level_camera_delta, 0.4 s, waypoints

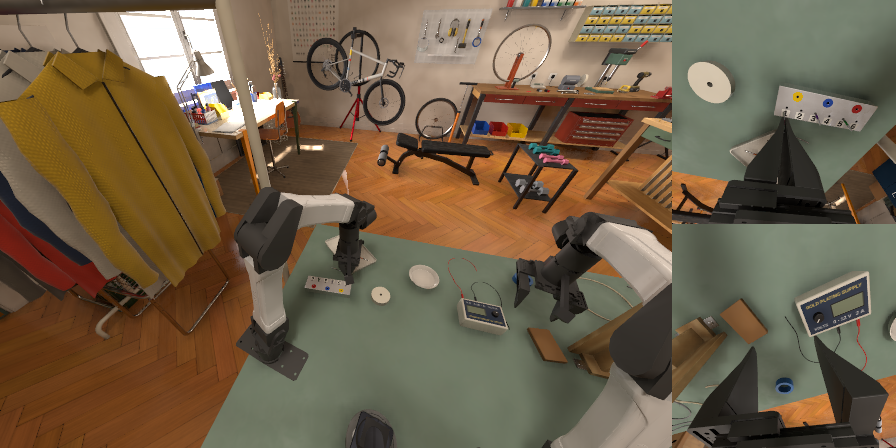R 506 537 292, 0 100 3, -88 -2 47, 75. L 35 587 432, 3 100 2, -98 3 18, 2. Camera 655, 0 65 76, 100 0 0

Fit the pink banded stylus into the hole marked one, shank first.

R500500500 L500506500501501499498
